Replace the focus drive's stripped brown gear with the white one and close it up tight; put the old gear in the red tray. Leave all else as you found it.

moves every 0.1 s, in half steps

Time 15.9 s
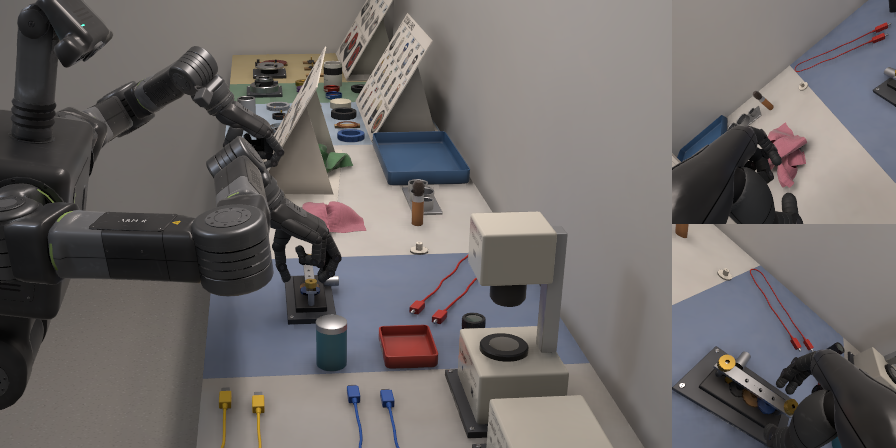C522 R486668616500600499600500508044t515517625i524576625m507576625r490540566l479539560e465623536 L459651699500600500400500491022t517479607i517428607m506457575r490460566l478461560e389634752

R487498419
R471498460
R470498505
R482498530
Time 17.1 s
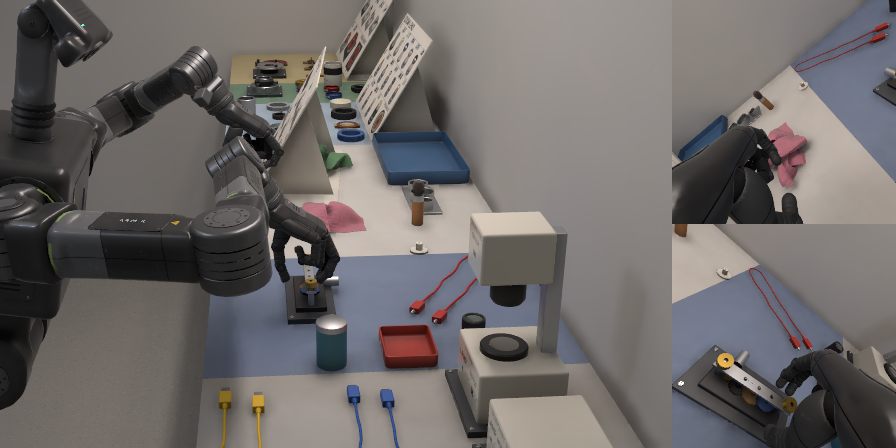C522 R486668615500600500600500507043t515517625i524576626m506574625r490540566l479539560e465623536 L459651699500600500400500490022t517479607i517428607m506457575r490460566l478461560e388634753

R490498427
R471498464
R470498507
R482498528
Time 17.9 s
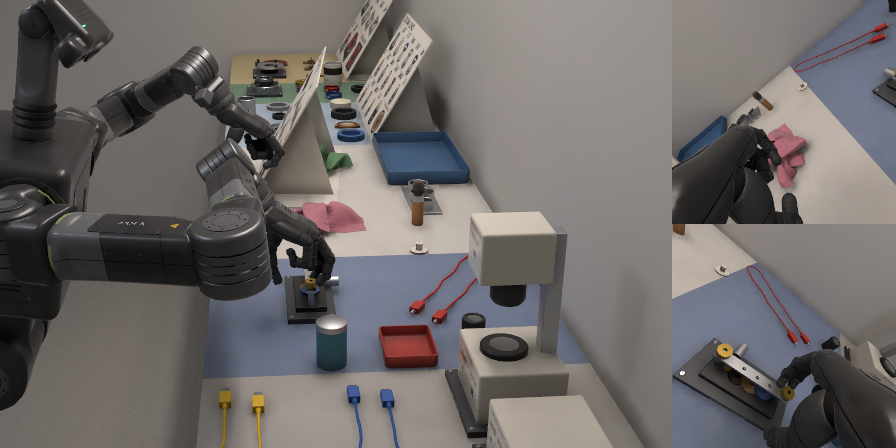C522 R482668616501600500600499506048t515517625i524575625m506585626r490540566l479539560e465623534 L459650699500600500400500491022t517479607i517428607m506457575r490460566l478461560e388633752

R509498531i500497500m501490499
R525498508i500502500m500489498
R529498459m500496499
R515500418m500501500
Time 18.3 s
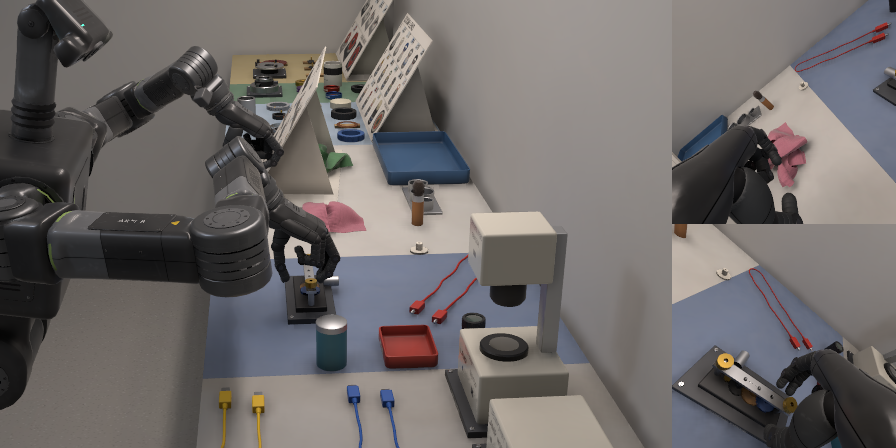C522 R486668615500600500600500507043t515517625i524576625m506574625r490540566l479539560e465623535 L459651699500600500400500490022t517479607i517428607m506457575r490460566l478461560e388634752

R490500425
R471498462
R470498507
R482496530e513488533
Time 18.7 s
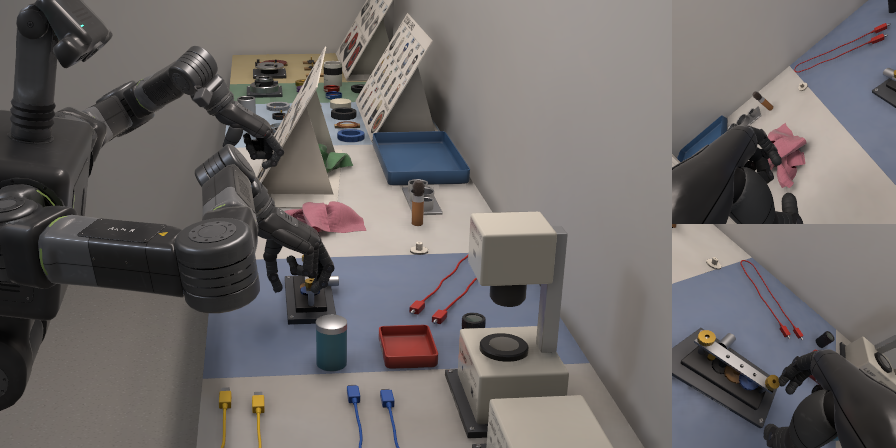C522 R483668608501600500600499507047t515517625i522581625m506576625r490540566l479539560e462623527 L459650699500600500400500491022t517479607i517428607m506457575r490460566l478461560e388634752

R489498541i501497500
R490498547i502493500
R490498545i501489500
R492496545i500489500
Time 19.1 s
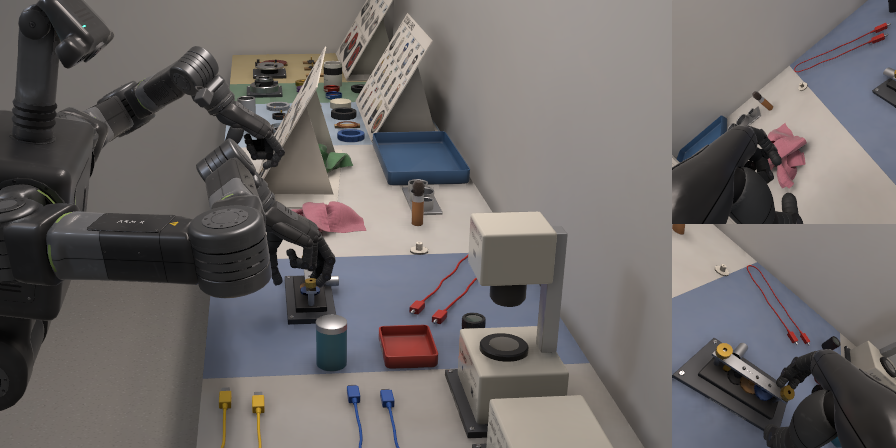C522 R483668616501600500600499507048t515517625i524575625m505585626r490540566l479539560e464622534 L459650699500600500400500491022t517479607i517428607m506457575r490460566l478461560e389634752

R509498531i500497500m502490499
R525498508i500501500m501489498
R529498457i500503500m500496499
R515498420m500501500
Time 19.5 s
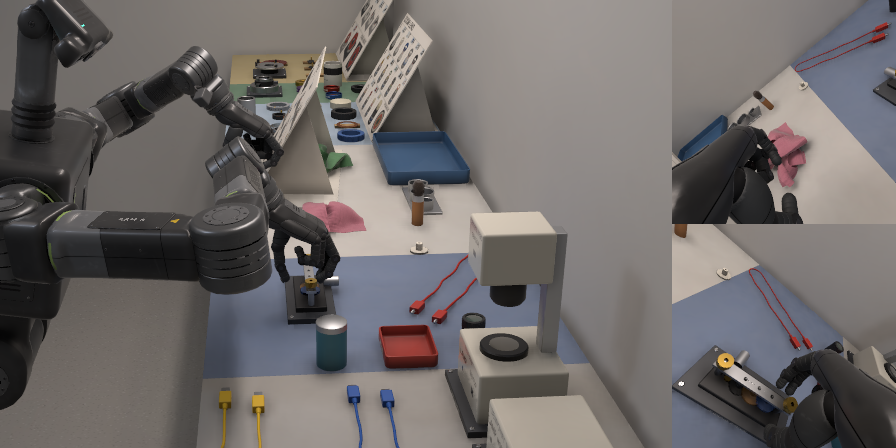C522 R486668615500600500600500507043t515517625i524575625m507574625r490540566l479539560e465622535 L459651699500600500400500490022t517479607i517428607m506457575r490460566l478461560e389634752

R490498425
R471498464
R470498507
R482498530
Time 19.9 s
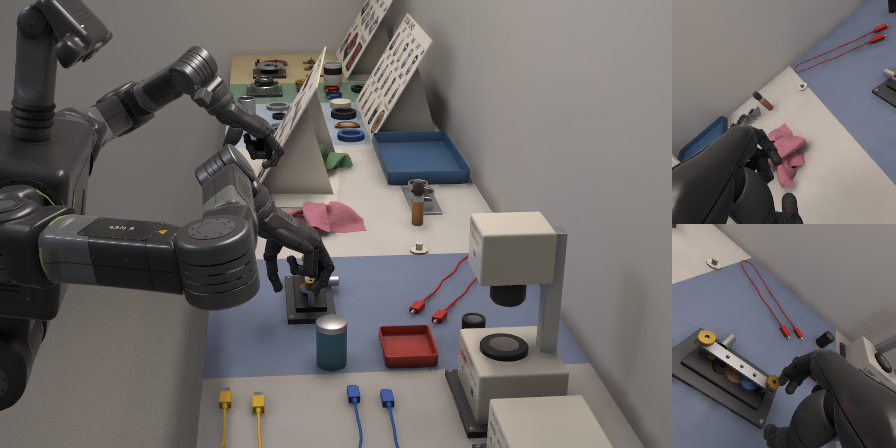C522 R483668608501600500600499507047t515517625i523581626m507576625r490540566l478539560e462622527 L459650699500600500400500491022t517479607i517428607m506457575r490460566l478461560e389634752

R489498541
R488498547i501493500
R490496547i501489499
R494496543i500490499
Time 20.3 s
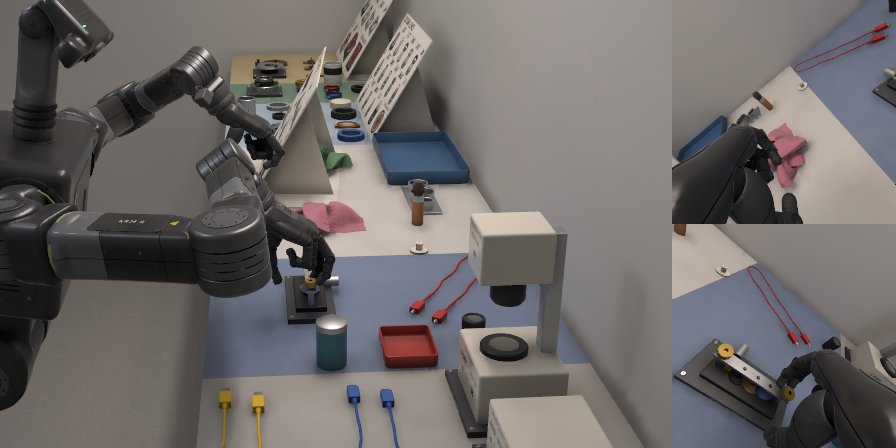C522 R482668616501600500600499507048t515517625i524575625m507584626r490540566l479539560e465622534 L459650699500600500400500491022t517479607i517428607m506457575r490460566l478461560e389634752

R510498523i500497500m500490499
R530500499i500502500m499492499
R537500481m500498500
R528500474500504500500m500501500
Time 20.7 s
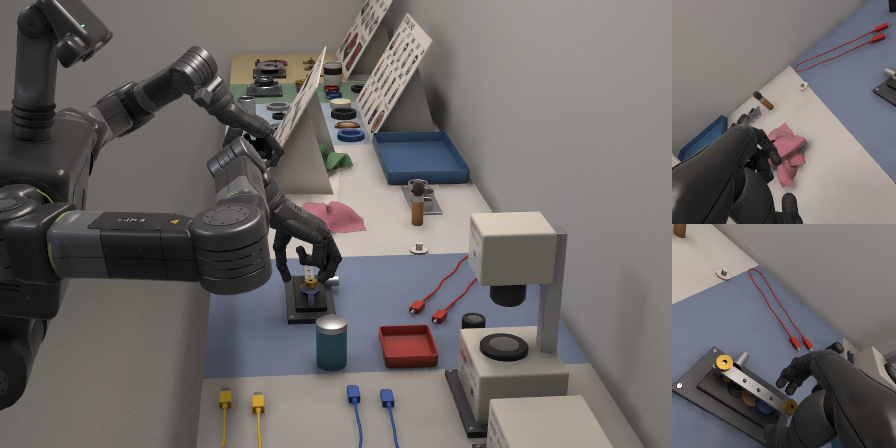C522 R487668617500600500600500507043t515517625i524576625m506575625r490540566l478539560e465622536 L459650699500600500400500490022t517479607i517428607m506457575r490460566l478461560e389634752

R516500473500516500500
R510500477500528500500
R505498486500524500500
R501498494
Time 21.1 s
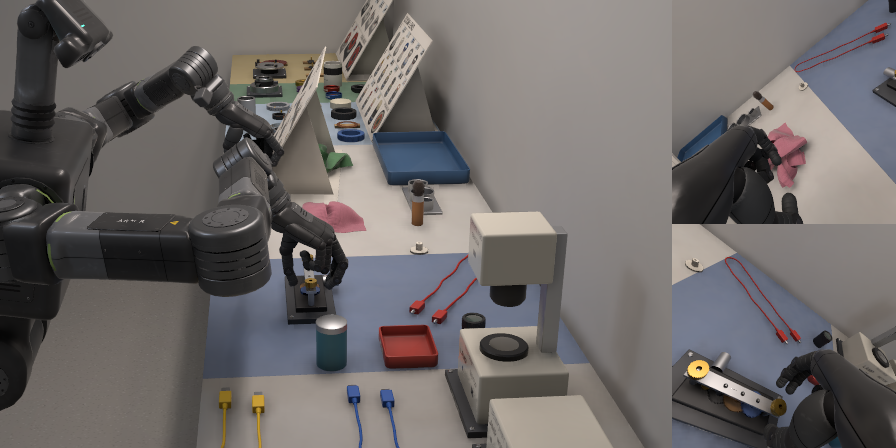C522 R489668613500600500600500494044t515517625i524576625m506576625r490540566l479539560e465622535 L459650699500600500400500491022t517479607i517428607m506457575r490460566l478461560e389634752

hold
hold
hold
Rt500506500i500496500m500495500
hold
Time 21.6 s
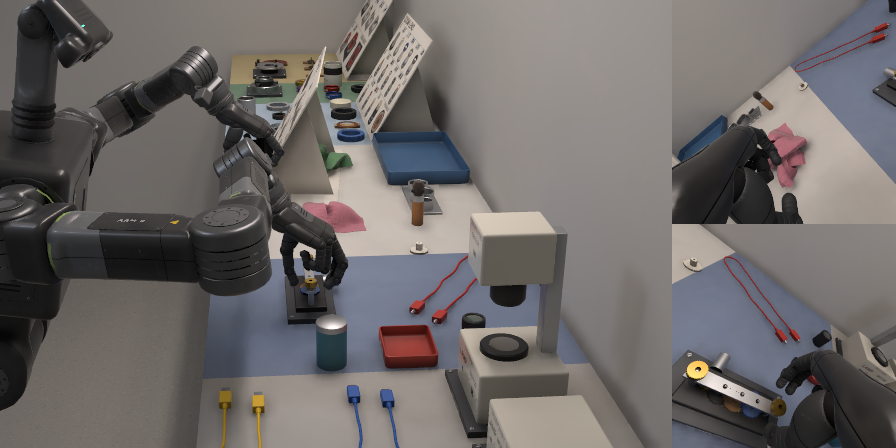C522 R489668613500600500600500494039t515520625i524574625m506574625r490540566l479539560e465622535 L459650699500600500400500491022t517479607i517428607m506457575r490460566l478461560e389634752

Ri500496500m500495500
Rt500505500i500496500m500495500
Rt500504500i500496500m500495500
Rt500505500i500496500m500495500
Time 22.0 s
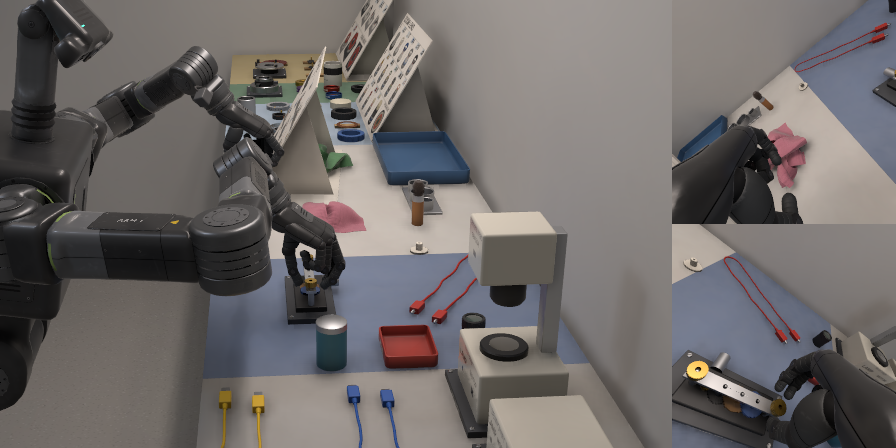C522 R489668613500600500600500494028t515525625i524569625m506567625r490540566l478539560e465622535 L459650699500600500400500491022t517479607i517428607m506457575r490460566l478461560e389634752

Rt500505500i500496500m500495500
Rt500505500i500496500m500495500
Rt500505500i500496500m500495500
Rt499505500i500496501m500495500
